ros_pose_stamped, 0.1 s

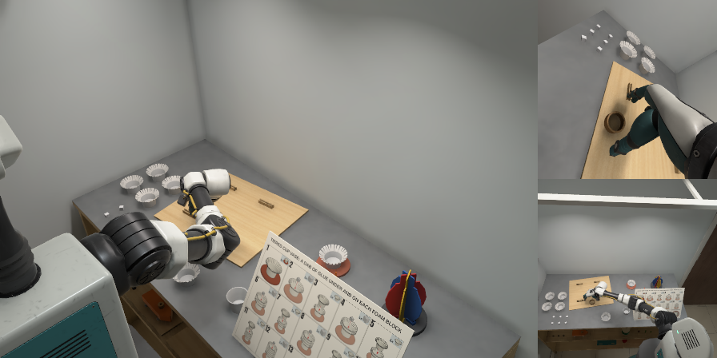R 480 -609 61, 0 0 -100, 99 -14 0, 96, tips 15 -11 123, 23 105 124, 6 102 126, -10 40 66, -21 39 60. Base. Camera -645 69 1117, 62 -53 -58, -68 -73 -6
pose: {position: {x: 0.4797, y: -0.6087, z: 0.0613}, orientation: {x: 0.755, y: 0.656, z: 0.000, w: 0.000}}
gripper: {position: 0.0960}
thumb: {thumb_x: 0.0146, thumb_y: -0.0113, thumb_z: 0.1231}
index: {index_x: 0.0232, index_y: 0.1053, index_z: 0.1244}
middle: {middle_x: 0.0061, middle_y: 0.1021, middle_z: 0.1256}
ring: {ring_x: -0.0102, ring_y: 0.0396, ring_z: 0.0663}
little: {little_x: -0.0212, little_y: 0.0391, little_z: 0.0598}
base: {forward: 0.0000, left: 0.0000, turn_left: 0.000}

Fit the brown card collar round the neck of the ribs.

pose: {position: {x: 0.4796, y: -0.6088, z: 0.0614}, orientation: {x: 0.755, y: 0.656, z: 0.000, w: 0.001}}
thumb: {thumb_x: 0.0147, thumb_y: -0.0120, thumb_z: 0.1228}
index: {index_x: 0.0236, index_y: 0.1056, index_z: 0.1243}
middle: {middle_x: 0.0062, middle_y: 0.1065, middle_z: 0.1255}
ring: {ring_x: -0.0103, ring_y: 0.0397, ring_z: 0.0665}
little: {little_x: -0.0209, little_y: 0.0391, little_z: 0.0598}
base: {forward: 0.0001, left: 0.0001, turn_left: 0.000}
